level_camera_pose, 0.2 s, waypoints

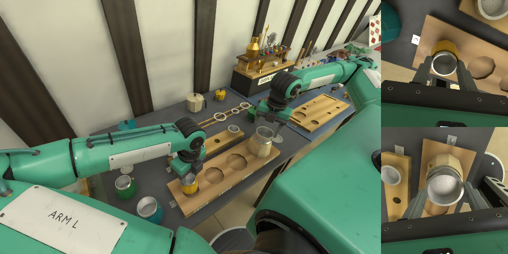R 308 480 503, -1 100 0, 83 1 -56, 70. L -5 521 314, 0 100 -1, 70 1 71, 46. Base. Camera 619, 0 68 74, 100 0 0
R577620376499600500583501444070 L499630328500600499570501571046 B500500500

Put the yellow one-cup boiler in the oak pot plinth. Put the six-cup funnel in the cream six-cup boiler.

R577621376499600500583501444061 L499631328498600501570501571036
